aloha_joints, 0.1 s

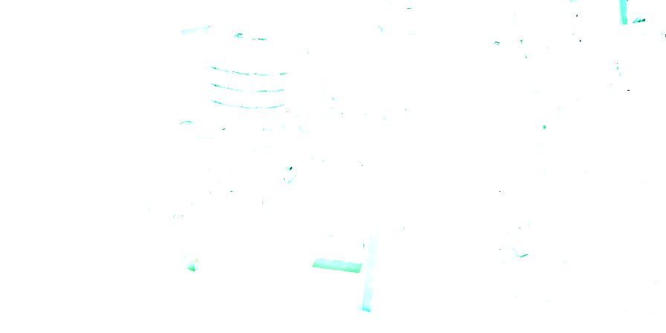R joints 112 27 -90 96 -69 98 -109, 432 -89 179, 0 0 -100, 0 -100 0, 128. L joints 103 72 -99 109 95 -91 -26, 414 366 55, 0 0 -100, -89 -45 0, 17. Torso joints 298. Base. Camera -231 837 403, 73 -58 -36, -62 -79 1
[1.792, 1.258, -1.734, 1.905, 1.652, -1.591, -0.457, 0.14, 1.952, 0.465, -1.565, 1.670, -1.211, 1.710, -1.909, 1.00, 0.298, 0.000, 0.000, 0.000]

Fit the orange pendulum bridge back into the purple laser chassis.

[1.858, 1.269, -1.670, 1.953, 1.717, -1.701, -0.410, 0.08, 1.952, 0.466, -1.565, 1.671, -1.211, 1.710, -1.909, 1.00, 0.298, 0.000, 0.000, 0.000]
